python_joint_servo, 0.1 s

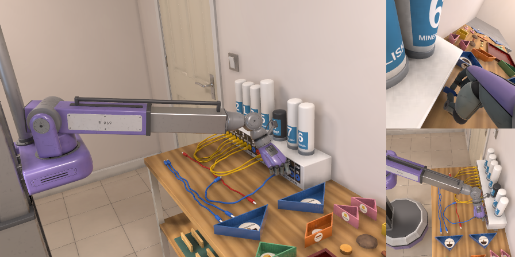R joints 23 81 253 -26 -60 81, 779 -363 33, 23 13 -97, 1 -99 -13, 0, tips 17 37 105, 19 59 103, 7 32 69, -8 29 63, -17 31 56. Torso joints 707. Base. Camera -6 -1365 767, 38 85 -38, 89 -44 -11
arm.servo_j([0.394, 1.407, 0.253, -0.460, -1.051, 1.417])
arm.gripper.move(0.000)
arm.move_thumb(0.017, 0.037, 0.105)
arm.move_index(0.019, 0.059, 0.103)
arm.move_middle(0.007, 0.032, 0.069)
arm.move_ring(-0.008, 0.029, 0.063)
arm.move_little(-0.017, 0.031, 0.056)
torso.move(0.707)
base.move(0.000, 0.000, 0.000)

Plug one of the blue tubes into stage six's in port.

arm.servo_j([0.392, 1.407, 0.255, -0.460, -1.053, 1.415])
arm.move_thumb(0.017, 0.036, 0.104)
arm.move_ring(-0.008, 0.029, 0.064)
arm.move_little(-0.017, 0.031, 0.057)
